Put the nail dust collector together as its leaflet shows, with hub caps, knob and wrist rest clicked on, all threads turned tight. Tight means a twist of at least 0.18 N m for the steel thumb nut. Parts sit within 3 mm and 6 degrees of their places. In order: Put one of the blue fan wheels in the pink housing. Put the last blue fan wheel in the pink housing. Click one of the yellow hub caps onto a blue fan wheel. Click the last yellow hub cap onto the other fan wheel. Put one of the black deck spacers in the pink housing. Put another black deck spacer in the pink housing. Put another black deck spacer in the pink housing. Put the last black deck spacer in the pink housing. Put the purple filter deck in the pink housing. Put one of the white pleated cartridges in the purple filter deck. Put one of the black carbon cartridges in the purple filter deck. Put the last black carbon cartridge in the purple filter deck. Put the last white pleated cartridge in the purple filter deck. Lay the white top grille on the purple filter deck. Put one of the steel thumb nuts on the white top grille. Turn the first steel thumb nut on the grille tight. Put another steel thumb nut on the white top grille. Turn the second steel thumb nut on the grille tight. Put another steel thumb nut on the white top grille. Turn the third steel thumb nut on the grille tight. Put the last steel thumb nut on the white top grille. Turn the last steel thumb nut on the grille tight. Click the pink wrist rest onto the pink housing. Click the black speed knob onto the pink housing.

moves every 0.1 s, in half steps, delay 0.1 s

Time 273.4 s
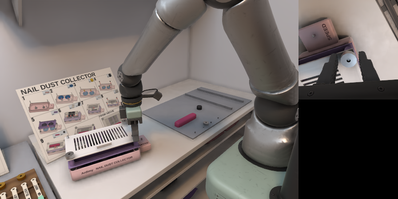C523 R482599400500600500524500403035e534484352

R500500500500394500500
R499500499500390500500
R500500500500390500500
R500500500500390500500
R500500500500392500500
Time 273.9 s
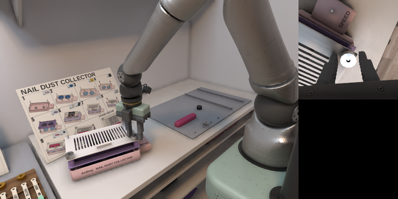C523 R482599400500600500595500470035e538480362

R500498500500392500500
R500498500500390500500e508490528
R500500500500390500500
R499500499500392500500
R500500500500392500500
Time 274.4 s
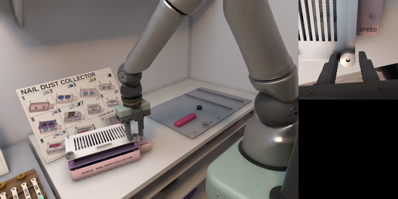C523 R482599400500600500573500568035e540477371

R500500500500390500500
R500500500500390500500
R500500500500392500500e504498521
R500500500500392500500
R500500500500390500500
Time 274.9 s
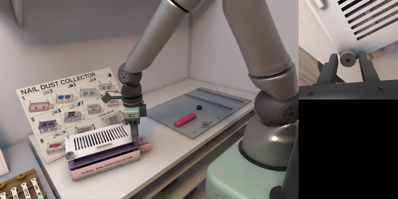C523 R482599400500600500477500597035e542476379

R501500501500390500500
R500500500500392500500
R500500500500392500500
R500500500500390500500e504500516
R500500500500390500500
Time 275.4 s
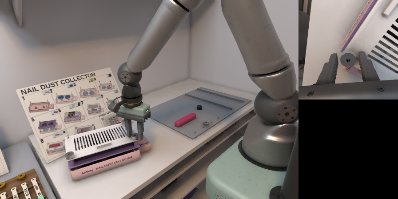C523 R482599400500600500404500528035e544476385

R500500500500390500500
R500500500500392500500
R500500500500392500500
R500500500500398500500
R500500500500436500500
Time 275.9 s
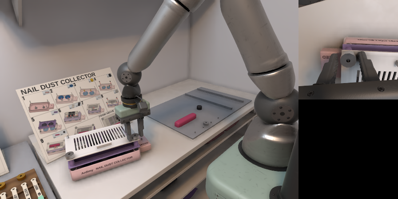C523 R482599400500600500428500431035e545476392

R500500500500478500485
hold
hold
hold
R500500500500508500500
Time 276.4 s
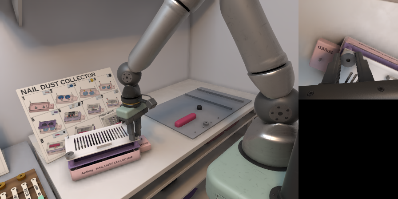C523 R482599400500600500443500418024e545476392

R500500500500546500494
R500500500500584500500
R500500500500598500500e496498473
R500500500500600500500
R500500500500602500500
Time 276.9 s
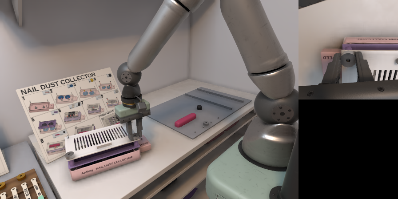C523 R482599400500600500405500468024e544476387

R500500500500602500500
R500500500500602500500
R500500500500602500500
R500500500500602500500
R500500500500602500500e495500472
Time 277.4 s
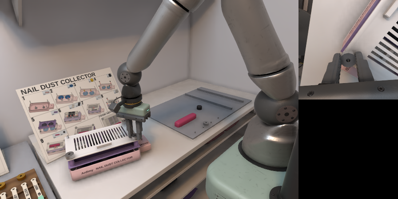C523 R482599400500600500421500561024e543476382

R500500500500600500500
R500500500500600500500
R500500500500602500500
R500500500500602500500
R500500500500602500500
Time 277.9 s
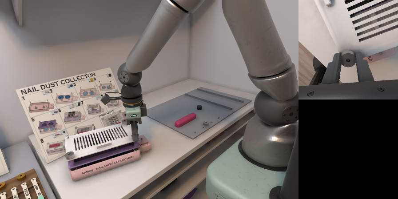C523 R482599400500600500507500600024e541476376

R500500500500600500500e492506469
R500500500500594500500
R500500500500586500500
R500500500500582500500
R500500500500582500500
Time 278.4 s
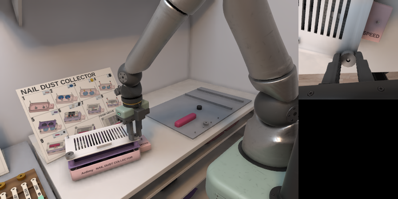C523 R482599400500600500582500558024e540478369

R500500500500582500500
R500500500500584500500
R500500500500586500500
R500500500500584500500e491512467
R500500500500584500490
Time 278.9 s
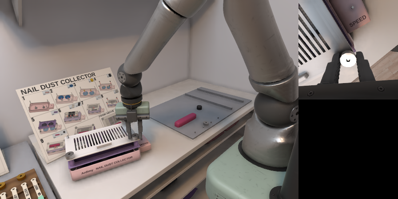C523 R482599400500600500599500483027e538480362

R500502500500578500500
R501502501500548500500
hold
hold
R500502500500532500504
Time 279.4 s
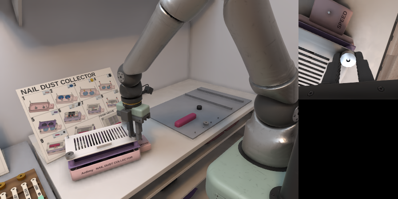C523 R482599400500600500582500443025e536481358

R500502500500560500500
R500502500500570500500
R500500500500570500500
R500500500500570500490e489518466
R500500500500564500500
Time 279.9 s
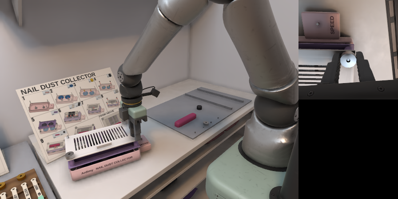C523 R482599400500600500539500408026e534485351

R500502500500538500504
hold
hold
hold
hold
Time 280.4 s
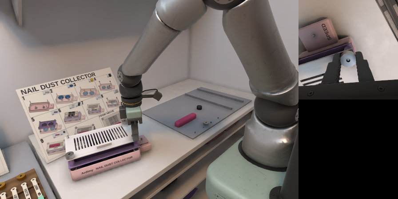C523 R482599400500600500518500402025e533486349

R500502500501502499512
hold
hold
hold
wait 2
R501474501
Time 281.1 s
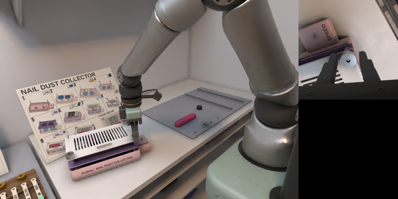C523 R482599400501600500517500401037e533486349

R508450506500496500504
R529450519500476500500
R547462535500450500500
R564480547500428500500
R575500553500412500500
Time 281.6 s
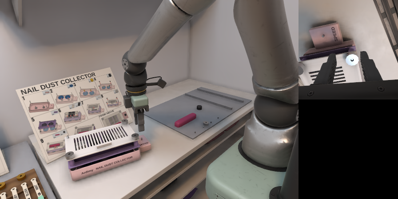C523 R490589406500600500542500409041e546476358

R579512557500406500500
R584516558499406499500
R585516560500404497500
R585516560501404499500e533486549
R585516560500404500500e527490543
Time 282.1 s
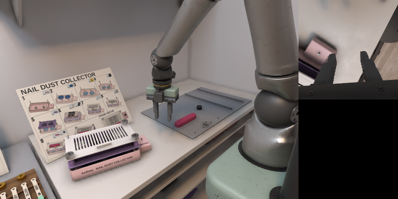C523 R513592421500600500597500477041e558470375

R585516560500404500500
R585516560501406499500
R585516560501406499500
R582516560500406500500
R581518558500408500500
